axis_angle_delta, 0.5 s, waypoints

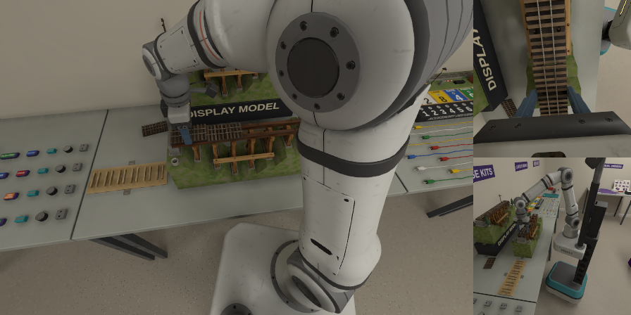R 353 371 217, 0 0 -100, -95 -31 0, 58. Base. Head 10 57. Camera -7 162 672, 54 10 -84, 17 -98 0

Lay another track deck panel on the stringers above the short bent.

position: 0.0 0.0 -1.2; gripper: 5.0
base: 0.0 0.0 0.0
